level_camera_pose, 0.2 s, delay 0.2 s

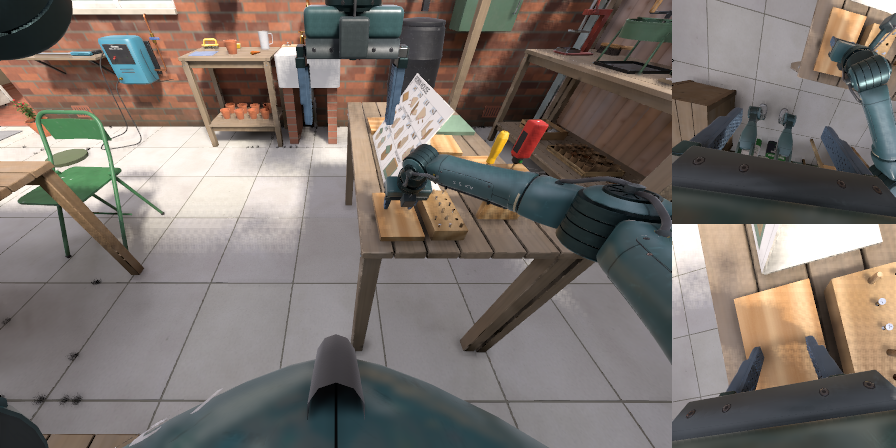R 184 457 554, 0 91 42, 100 0 -1, 59. L 20 134 373, 0 100 0, 100 0 0, 110. Base. Head 0 44. Camera 501, 0 69 72, 100 0 0
R546614389500591542600500499059 L505533343500600500600500500110 B500500500 E500500

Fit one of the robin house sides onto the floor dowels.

R545620389
